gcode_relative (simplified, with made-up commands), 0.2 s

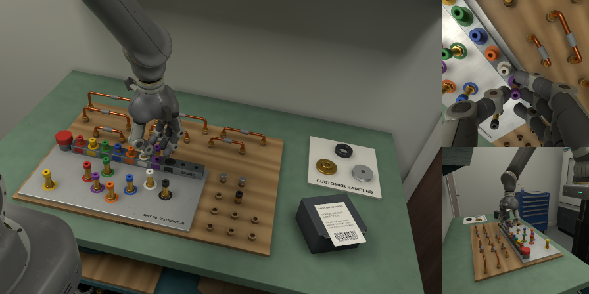R 580 -30 100, 5 -4 -100, 82 -56 7, 12, tips 0 -19 176, 30 6 177, 0 17 179, -30 9 177. Base. Camera -120 -318 758, 75 13 -65, 26 -96 9

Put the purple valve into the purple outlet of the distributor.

G91 G1 X1.4 Y2.2 Z-5.0 A0.2 B0.0 C-0.2 S0.0
